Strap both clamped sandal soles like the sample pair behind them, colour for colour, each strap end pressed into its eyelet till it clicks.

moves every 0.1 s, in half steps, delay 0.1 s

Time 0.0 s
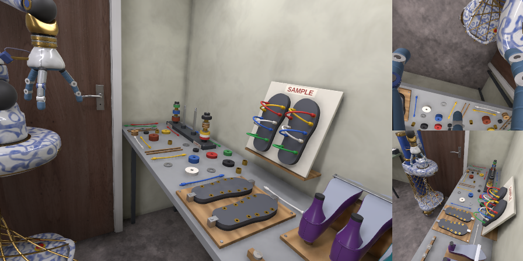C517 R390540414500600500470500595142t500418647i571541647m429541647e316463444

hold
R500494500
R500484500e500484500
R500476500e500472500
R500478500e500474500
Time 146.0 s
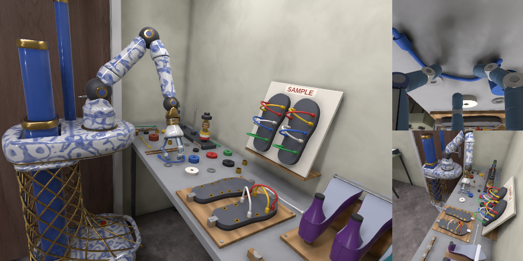C517 R483610485518593467598481500053t500465646i530517646m470517646e440480527

R499470498t500502500i498499500m502499500
R497444500503502500500t500508500i493496500m506496500
R496442498515512506500t500511500i490494500m509495500
R498458494529522513500t500511500i490494500m509495500
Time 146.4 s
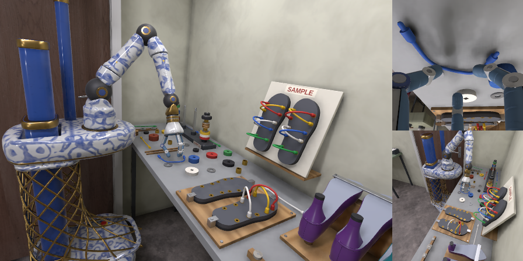C517 R483605485518593467598481499049t500468646i528516646m472516646e436476524

R498472491536528519500t500507500m507496500
R495480494538530521500t500509497i488493495m511494496
R493486495539532522500t500501500i499499500m501500500
R492490494537532524500t500501500i499500500m501500500
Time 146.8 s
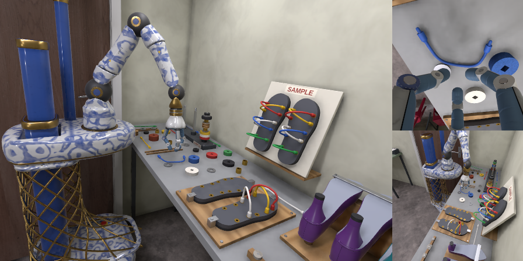C517 R481598485503599487598495479024t500480646i517510646m482510646e434470503

R489492493536532528500t500511495i487493493m514492493
R488494495534530529500t500500501i500501501m499500501
R486496493532530530500t500502500i497498499m503498499
R484498493532530533500t500510496i488493493m512493493
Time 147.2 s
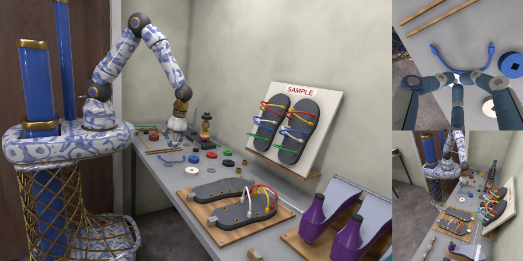C517 R478596484484598513589520459007t500487643i509505642m490506642e438473492

R482502491531530534500t500501500i499499500m501499500
R482506494529528536500t500495503i507504504m494504504
R481510492526526538500t500491504
R481512492524526539500m494504503
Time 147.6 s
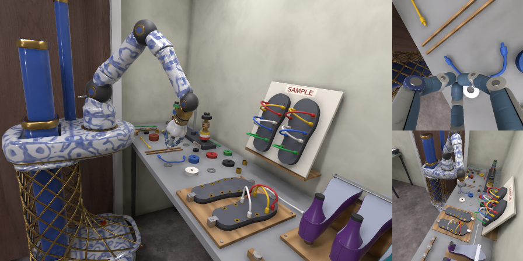C517 R475596484468586539571549449008t500486645i509505643m490505643e447481483

R482518494522522539500
R485524494521518535500
R489534496514514527500e532560461
R493534498508510516500
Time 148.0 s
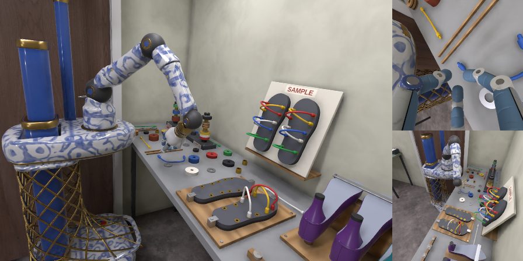C517 R471599483454568558546574450020t500481647i515509646m484509646e456494475

R496522501504504507500
hold
R500502500500500500500
hold
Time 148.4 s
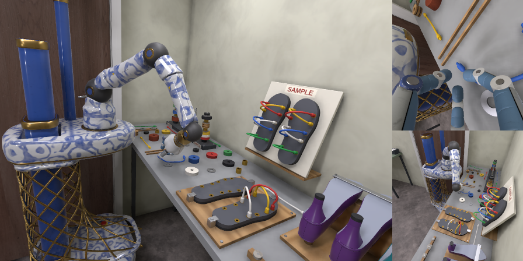C517 R470604483452561562537579451021t500481647i516509646m484509646e459500471

R500502500
R495510507
R489520512
R487526516500498500500
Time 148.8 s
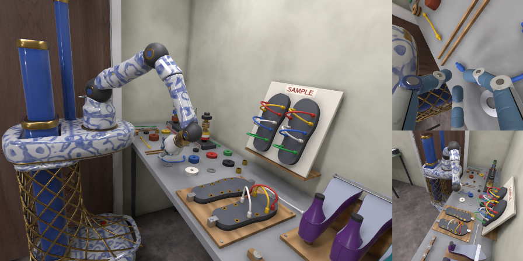C517 R469605483452561562537579451021t500481647i516509646m484509646e459501471

R487528516
R489526514
R492522509
R495512504
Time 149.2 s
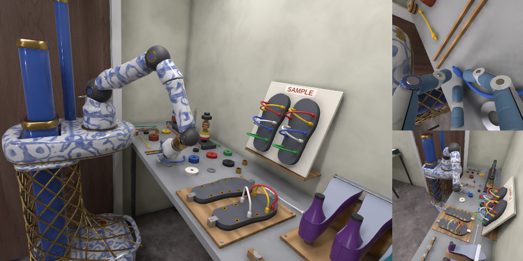C517 R467610486451561562538579452021t500481647i516509646m484509646e461503471

hold
R498502501
Rm499501501
Rt500503500i498500501m501500501
Rt500505500i496499501m503499501
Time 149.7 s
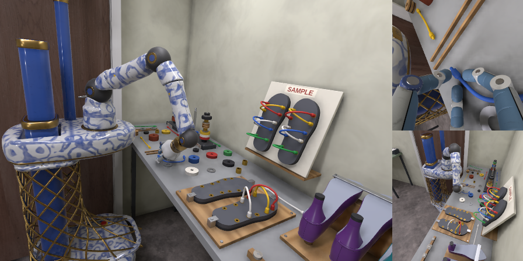C517 R466612487451561562538579452019t500481647i515508646m485508646e461504471

R500504500t500505500m504499500
Rt500505500i495498500m505499500
R500504500t500505500i495498500m505499500
Rt500505500i495499500m504499500
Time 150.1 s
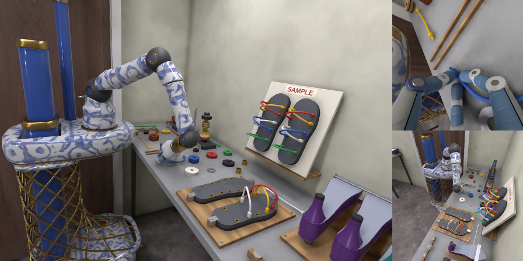C517 R466612487451561562538579452009t500488647i511505647m489505646e462504471

Rt500505500i495499500m504499500
R500502500t500505500i494498500m505499500
R498498501t500505500m505499500
R498472501t500506500i493498499m506498500
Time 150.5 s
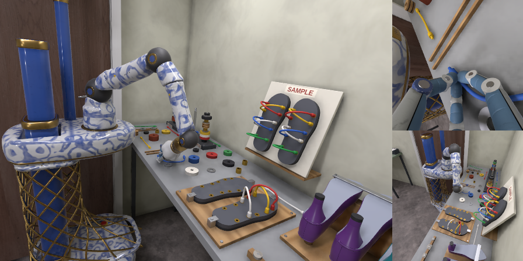C517 R466612487451561562538579452002t500492647i508503648m490503647e462504471

R498442501t500507499i492497498m508498499
R500414500m509496498
R500396500t500508496i489494494m510495494
R500388500t500520488i474486481m525486482
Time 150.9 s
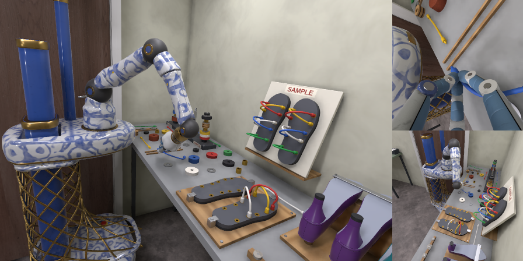C517 R466599487451562562538579451000t500495649i509504650m491504650e458496473

R500388500t500531477i460478463m538479464
R500394500t500538468i454475447m545475449
R500406500i454474447
R500420500
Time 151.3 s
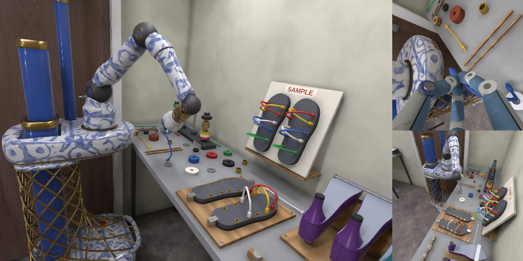C517 R466577487452562562538578451000t500498647i507504649m493504649e447483477

R500438500
R500464500
R500486500
hold
